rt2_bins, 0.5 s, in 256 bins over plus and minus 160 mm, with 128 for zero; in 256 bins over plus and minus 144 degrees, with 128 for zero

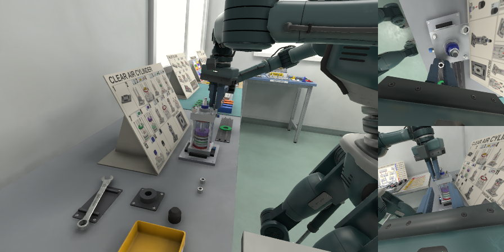R 424 -256 966, 12 99 -1, 99 -12 0, 34. L 418 -91 954, 1 0 -100, 88 -47 1, 12. Base. Camera 376 608 1143, 16 -92 -37, -98 -20 7

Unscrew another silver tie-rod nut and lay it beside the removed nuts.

0 128 128 128 128 128 128 176 128 128 128 128 128 144 191 128 128 128
